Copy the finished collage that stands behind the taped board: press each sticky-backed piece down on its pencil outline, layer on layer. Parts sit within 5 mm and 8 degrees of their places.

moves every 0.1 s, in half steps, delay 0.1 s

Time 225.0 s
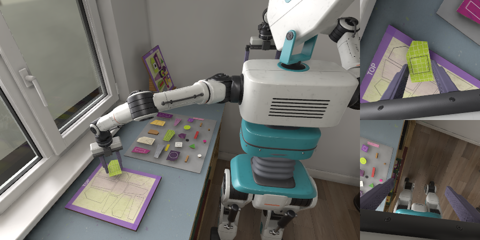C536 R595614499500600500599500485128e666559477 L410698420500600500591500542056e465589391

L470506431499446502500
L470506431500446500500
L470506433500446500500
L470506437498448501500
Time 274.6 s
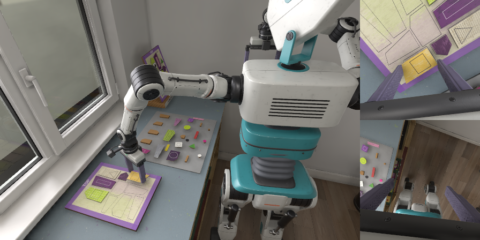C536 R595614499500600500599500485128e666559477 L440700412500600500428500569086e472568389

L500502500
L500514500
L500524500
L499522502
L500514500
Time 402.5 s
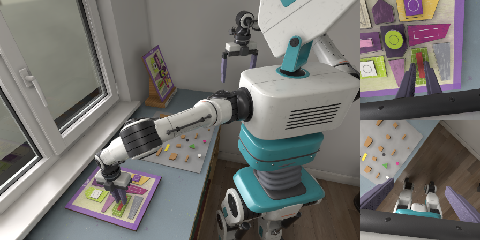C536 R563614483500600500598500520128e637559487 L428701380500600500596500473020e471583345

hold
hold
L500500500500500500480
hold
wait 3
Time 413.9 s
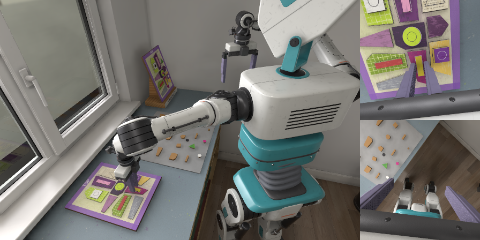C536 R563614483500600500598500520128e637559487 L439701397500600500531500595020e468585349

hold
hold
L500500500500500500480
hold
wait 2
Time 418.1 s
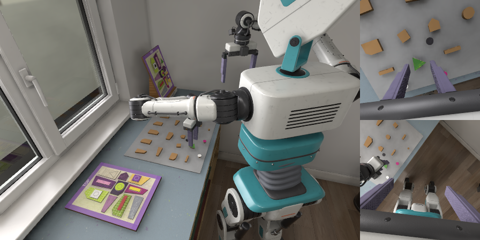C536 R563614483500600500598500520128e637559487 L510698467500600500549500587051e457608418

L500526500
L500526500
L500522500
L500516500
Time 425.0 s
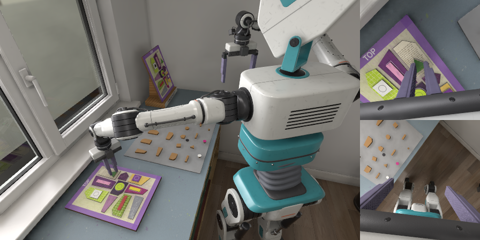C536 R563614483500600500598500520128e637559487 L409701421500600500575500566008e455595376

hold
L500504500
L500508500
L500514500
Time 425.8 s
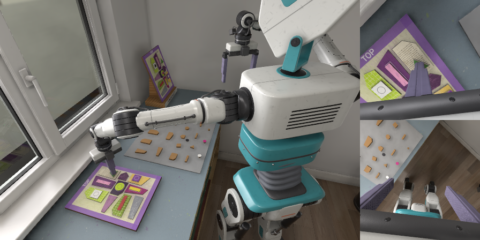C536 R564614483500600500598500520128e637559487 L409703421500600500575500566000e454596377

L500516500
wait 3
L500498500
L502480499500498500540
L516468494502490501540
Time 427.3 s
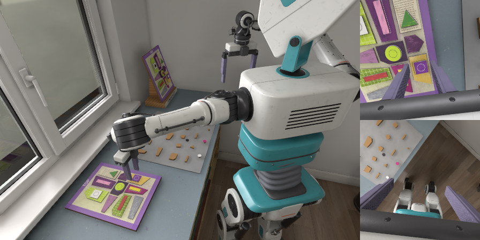C536 R563614483500600500598500520128e637559487 L437697413500600501535499594052e463587357

hold
hold
L499502502500500500500
hold
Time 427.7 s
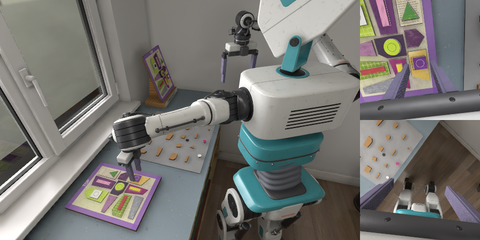C536 R563614483500600500598500520128e637559487 L439697412500600500531500595052e463587356

L500500500
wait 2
L500512500
L500524500
L499528502
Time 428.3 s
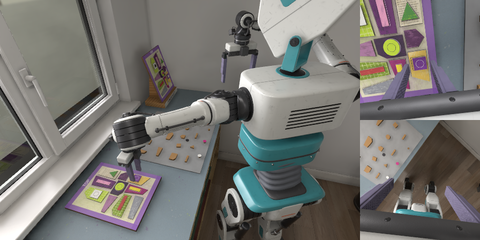C536 R563614483500600500598500520128e637559487 L438698412500600500531500595052e463587357

L499522502
L500514500
L500508500
hold
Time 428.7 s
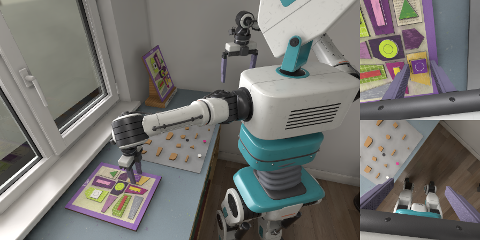C536 R563614483500600500598500520128e637559487 L438703413500600500531500595052e461588359

hold
L500500500500498500479
hold
L500500500500500500500
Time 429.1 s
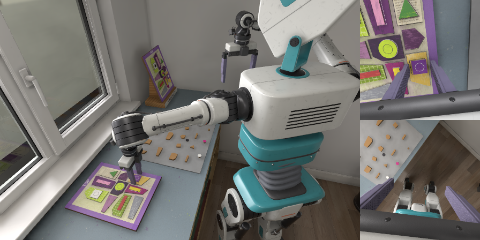C536 R563614483500600500598500520128e637559487 L439704413500600500531500595052e461588360

hold
hold
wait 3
L502486501
L500474500
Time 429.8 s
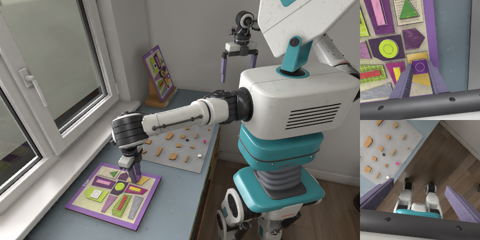C536 R563614483500600500598500520128e637559487 L438704412500600500531500595035e461588360

L498474493
L496484491e509500484
L496492493
hold
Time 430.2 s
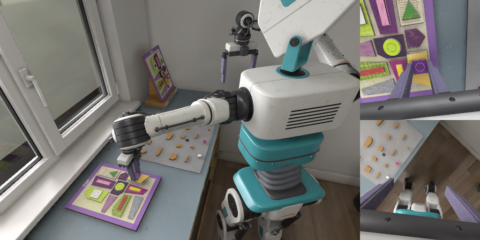C536 R563614483500600500598500520128e637559487 L438699411500600500531500595035e463587356

hold
hold
L499514502
L499526504
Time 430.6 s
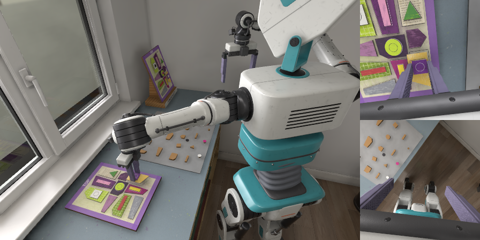C536 R563614483500600500598500520128e637559487 L438699411500600500531500595035e463587356

L499524504
L499516502
L500508500
L501504498500498500510
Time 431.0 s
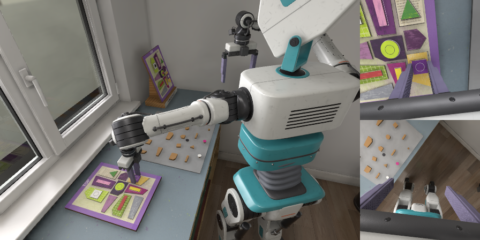C536 R563614483500600500598500520128e637559487 L438704412500600500531500595035e462588359

L502502501500498500505
L502500501500500500500
hold
hold
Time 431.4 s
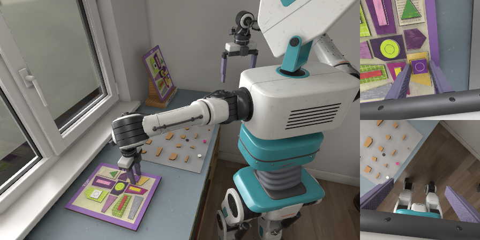C536 R563614483500600500598500520128e637559487 L438704412500600500530500595042e462588359

hold
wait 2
L498492499
L500482500
L502486501
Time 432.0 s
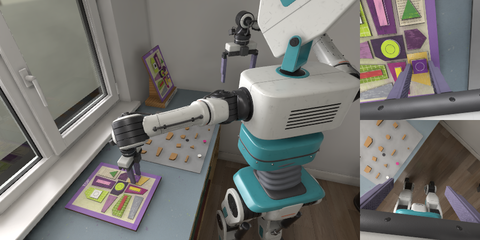C536 R563614483500600500598500520128e637559487 L438703412500600500530500595040e462588359

L499494502
hold
hold
L500500500500500500460
hold
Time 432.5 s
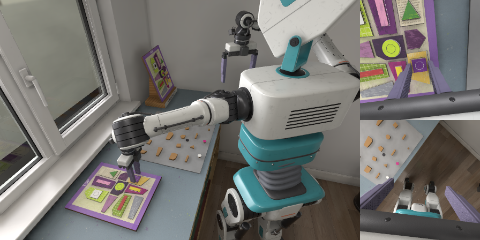C536 R563614483500600500598500520128e637559487 L438701412500600500530500595040e462588358

hold
hold
hold
hold
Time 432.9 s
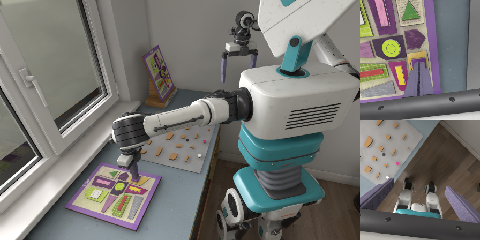C536 R563614483500600500598500520128e637559487 L438701412500600500530500595000e462588358

L500502500
L500506500
L500512500
L500516500
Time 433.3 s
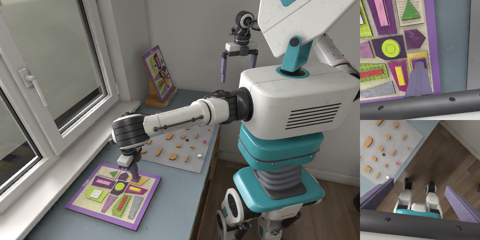C536 R563614483500600500598500520128e637559487 L438702412500600500530500595000e462588358

L500516500
L500516500
hold
hold
L500500500
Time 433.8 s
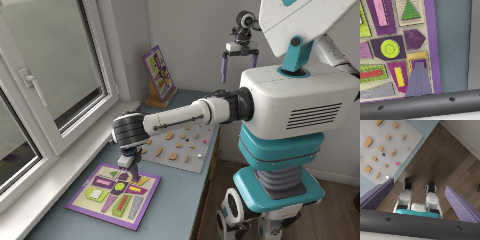C536 R564614483500600500598500520128e638559487 L438703412500600500530500595000e461588359

L505486497
L529482494e512494479
L550488492e516492475
L542502493
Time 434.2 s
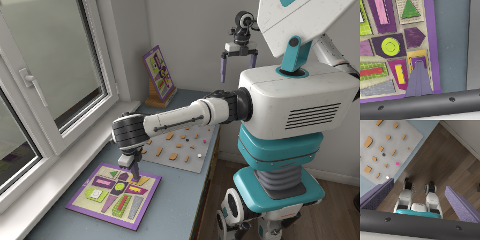C536 R563614483500600500598500520128e637559487 L441701411500600500530500595000e463587357

L522512496
L508516500
L502516499
L501516498
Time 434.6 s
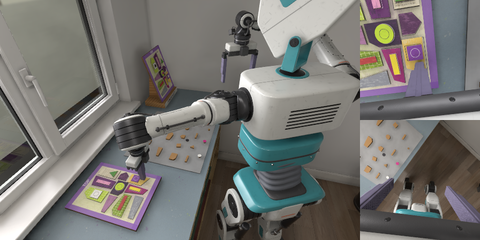C536 R563614483500600500598500520128e637559487 L447703411500600500530500595000e464587356

L500518500
hold
hold
L500516500
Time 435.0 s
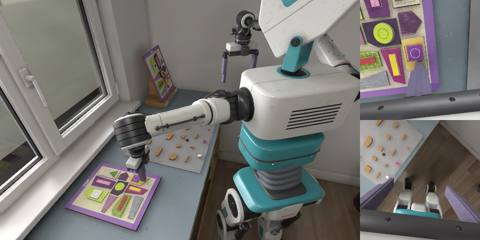C536 R564613483500600500598500520128e637559487 L447704410500600500530500595000e463587357

hold
hold
hold
L500494500
L501474502500500500536
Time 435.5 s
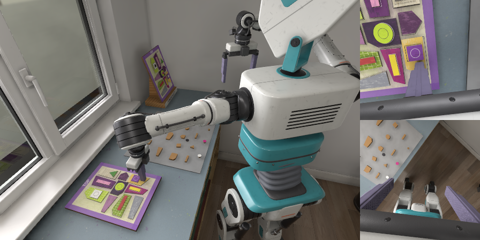C536 R564614483500600500598500520128e637559487 L447704410500600500530500595000e463587357

L510464515
L525468530500502500500
L539478551
L555488570
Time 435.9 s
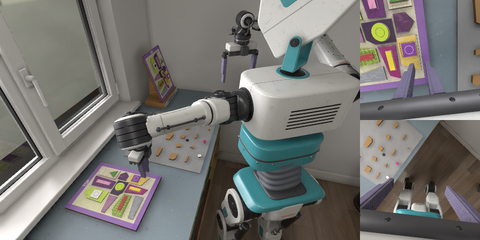C536 R564614483500600500598500520128e637559487 L451697415500600500531500595035e464586355

L562492581500502500500
L563494583
L565496586500502500500
L565498584
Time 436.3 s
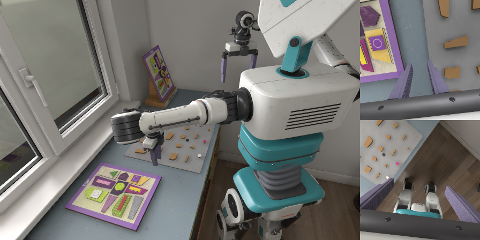C536 R563614483500600500598500520128e637559487 L464696433500600500532500595036e458590366

L563500583
L565500584501502498500
L565502584
L563504583502502501500e496528599
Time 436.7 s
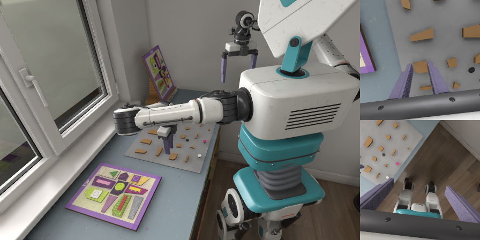C536 R563614483500600500598500520128e637559487 L479695452500600500533500594036e453598385

L563508583502502501500e505524604
L563508583500502500500e512526601
L563510577e518522595
L556508573502502501500
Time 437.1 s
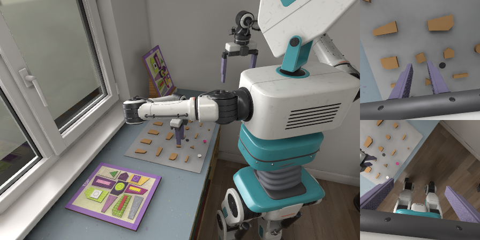C536 R563614483500600500598500520128e637559487 L493697470500600499535501594036e454605408

L544506557
L529504538
L513502518
L505500506
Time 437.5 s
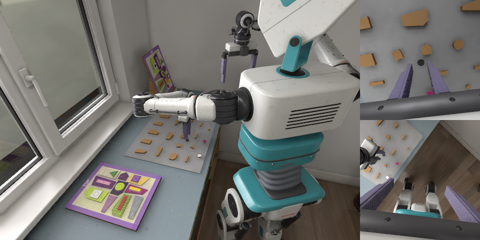C536 R563614483500600500598500520128e637559487 L502698481499600500535500594036e459608423

hold
hold
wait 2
L500512500
L501524498
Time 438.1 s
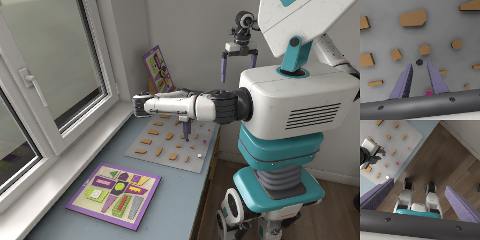C536 R563614483500600500598500520128e637559487 L502698481500600500535500594036e459608424

L501528498
L500526500
L500522500500502500500
L500520500
